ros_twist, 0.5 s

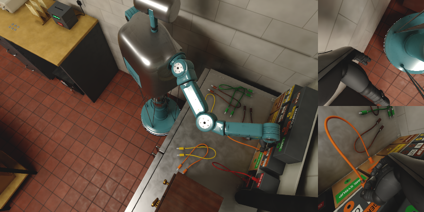R 141 -794 1244, -23 -56 -80, 76 40 -51, 11, tips 20 30 106, 18 66 108, 6 45 65. L 94 230 657, -75 -4 -66, -65 -16 75, 96, tips 15 12 123, 21 -106 124, 4 -106 125. Base. Camera -374 -656 2282, 19 34 -92, 82 -58 -5

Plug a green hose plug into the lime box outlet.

right_twist: {linear: {x: 0.002, y: 0.010, z: 0.005}, angular: {x: 0.00, y: 0.00, z: 0.00}}
right_gripper: {position: 0.017}
right_thumb: {thumb_x: -0.003, thumb_y: -0.006, thumb_z: -0.001}
right_index: {index_x: -0.003, index_y: 0.007, index_z: 0.000}
right_middle: {middle_x: 0.000, middle_y: 0.000, middle_z: 0.011}
left_twist: {linear: {x: 0.000, y: 0.000, z: 0.000}, angular: {x: 0.00, y: 0.00, z: 0.00}}
left_gripper: {position: 0.096}
left_thumb: {thumb_x: 0.000, thumb_y: 0.000, thumb_z: 0.000}
left_index: {index_x: 0.000, index_y: 0.000, index_z: 0.000}
left_middle: {middle_x: 0.000, middle_y: 0.000, middle_z: 0.000}
cmd_vel: {linear: {x: 0.000, y: 0.001}, angular: {z: -0.001}}
